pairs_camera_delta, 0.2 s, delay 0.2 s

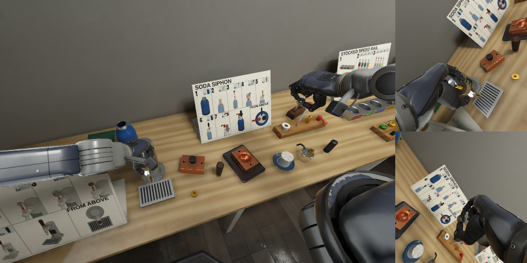R 321 -92 545, 11 38 92, -54 -75 38, 9, tips 17 30 106, 18 62 108, 6 45 64, -10 42 58, -22 41 52. L -176 109 584, -1 67 74, -17 73 -66, 41, tips 15 -19 124, 24 -75 125, 7 -75 125, -10 -41 65, -22 -39 59. Base. Head -17 49. Camera 726, 0 -66 -75

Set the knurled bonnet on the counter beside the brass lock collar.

R: position x=+0 y=+0 z=+0 grip=-3 thumb thumb_x=+0 thumb_y=+2 thumb_z=-2 index index_x=+1 index_y=-5 index_z=-2 ring ring_x=+0 ring_y=+0 ring_z=+0 little little_x=+1 little_y=-1 little_z=+1 | L: position x=+0 y=-2 z=+0 rotation rx=+0.2 ry=+16.8 rz=+18.2 thumb thumb_x=-1 thumb_y=+1 thumb_z=+0 index index_x=+0 index_y=+0 index_z=+0 ring ring_x=+0 ring_y=+1 ring_z=+1 little little_x=+0 little_y=+0 little_z=+0 | base forward=+0 left=+0 turn_left=+0.0 | head pan=+0.1 tilt=-0.1
